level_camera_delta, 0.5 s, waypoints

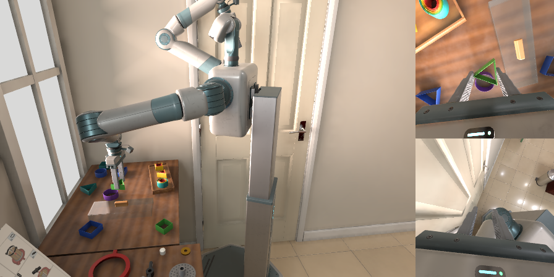R 157 71 1512, 39 91 15, 34 0 -94, 41. L -464 713 1169, -1 100 -1, -7 -1 -100, 61. Base. Camera 807, -1 38 93, 100 2 0

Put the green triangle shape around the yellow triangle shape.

R500500501500500500500 L644500651501515499498 B500500500
